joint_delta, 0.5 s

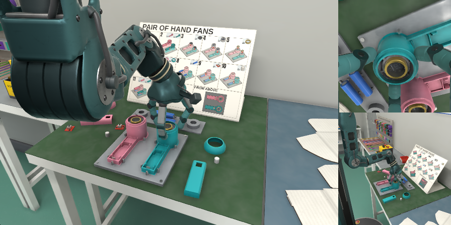R joints -38 -9 101 -38 -75 -109, 337 118 61, 2 0 -100, -89 46 -2, 57, tips 0 -35 152, 32 19 151, -32 19 152. Torso joints 807. Base. Camera -22 -266 422, 59 62 -51, 72 -69 0

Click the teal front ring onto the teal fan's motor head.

R501499499499501501517t500491500i506503500m493504500 B500500500
